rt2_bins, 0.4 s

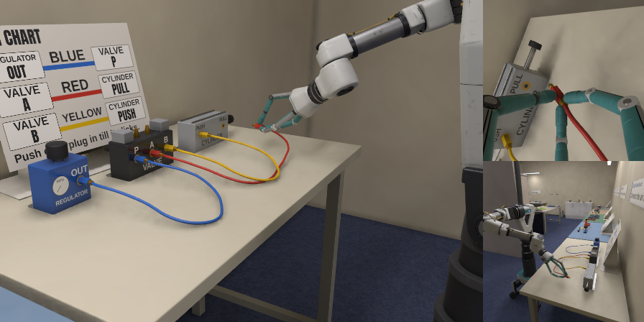R 703 -314 59, 82 0 -58, -58 1 -82, 11, tips 0 -17 200, 9 2 197, -9 2 197. Base. Camera -114 733 392, 62 -72 -31, -75 -66 1

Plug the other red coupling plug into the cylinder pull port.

0 168 151 122 125 127 147 244 128 128 128 128 128 128 128 128 128 128 128 128
